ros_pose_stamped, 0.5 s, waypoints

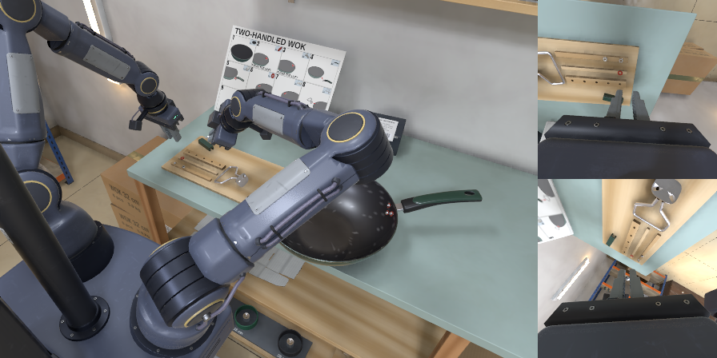R 476 60 156, 17 67 -72, -83 -29 -47, 8. L 487 220 94, 30 0 -95, 2 100 1, 18. Base. Camera -159 -480 746, 64 37 -67, 50 -86 0
right_pose: {position: {x: 0.4758, y: 0.0598, z: 0.1559}, orientation: {x: -0.798, y: 0.475, z: 0.103, w: 0.357}}
right_gripper: {position: 0.0081}
left_pose: {position: {x: 0.4866, y: 0.2199, z: 0.0944}, orientation: {x: 0.009, y: 0.988, z: 0.002, w: 0.154}}
left_gripper: {position: 0.0175}
base: {forward: 0.0000, left: 0.0000, turn_left: 0.000}

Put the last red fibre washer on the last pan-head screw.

right_pose: {position: {x: 0.4553, y: -0.0042, z: 0.1909}, orientation: {x: -0.636, y: 0.557, z: 0.333, w: 0.417}}
right_gripper: {position: 0.0059}
left_pose: {position: {x: 0.4878, y: 0.2021, z: 0.0504}, orientation: {x: 0.006, y: 0.988, z: -0.004, w: 0.156}}
base: {forward: 0.0000, left: -0.0007, turn_left: 0.000}
